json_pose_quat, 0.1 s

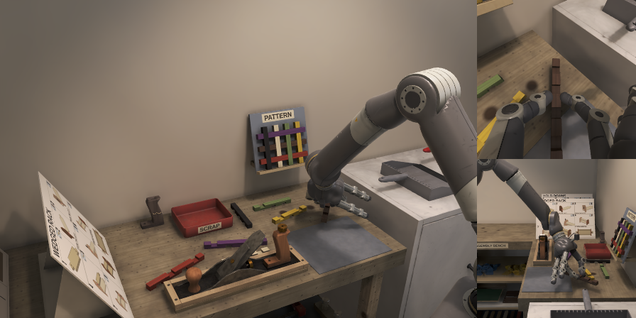R 646 -269 56, 25 -61 -75, -91 -40 3, 12, tips 0 -19 176, 30 126 156, 0 17 178, -30 126 156. Base. Camera -20 894 793, 62 -67 -41, -73 -68 1
{"arm": {"position": [0.646, -0.269, 0.056], "rotation": [0.202, 0.787, -0.507, 0.289], "gripper": 0.012, "thumb": [0.000, -0.019, 0.176], "index": [0.030, 0.126, 0.156], "middle": [0.000, 0.017, 0.178], "ring": [-0.030, 0.126, 0.156]}, "base": [0.000, 0.000, 0.000]}

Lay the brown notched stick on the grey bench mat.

{"arm": {"position": [0.614, -0.234, 0.053], "rotation": [0.241, 0.720, -0.597, 0.259], "gripper": 0.001, "thumb": [0.000, -0.011, 0.173], "index": [0.030, 0.125, 0.156], "middle": [0.000, 0.003, 0.173], "ring": [-0.030, 0.125, 0.156]}}
